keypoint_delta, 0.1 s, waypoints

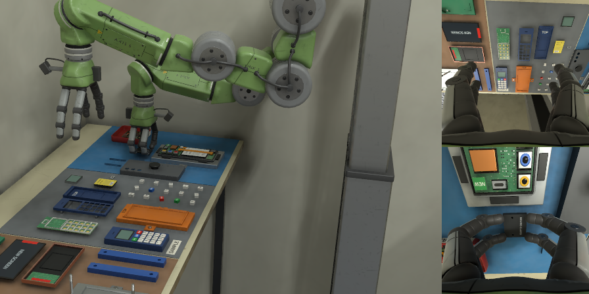R -203 743 1830, 0 100 0, -20 0 -98, 32, tips 18 -24 130, 18 23 131, -18 23 131, -18 -24 131. L -297 506 1409, 0 100 0, 20 0 98, 126, tips 18 74 147, 18 -74 147, -18 -74 147, -18 74 147. Base. Camera 1616, 1 37 93, 100 -4 0

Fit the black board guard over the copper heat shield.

R507469500500500485500500516t500505498i500490496m500491496r500509497 L500500500500500500500500500 B500499500
